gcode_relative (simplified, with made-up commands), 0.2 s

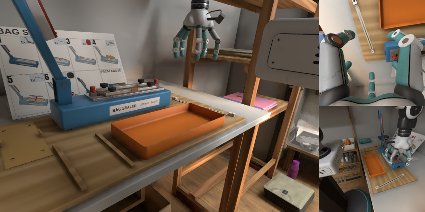R 524 -71 211, -1 0 -100, 86 50 -1, 123, tips 0 -72 147, 65 -21 147, 40 55 147, -40 55 147, -65 -21 147. Base. Camera 34 494 264, 72 -61 -33, -63 -78 6

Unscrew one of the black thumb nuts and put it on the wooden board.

G91 G1 X6.6 Y16.9 Z-0.8 A-0.2 B-0.6 C-20.9 S105.9
M100 (thumb) 0.0 5.2 0.0
M100 (index) -5.9 1.8 0.0
M100 (middle) -3.8 -5.3 0.0
M100 (ring) 3.8 -5.3 0.0
M100 (little) 5.9 1.8 0.0
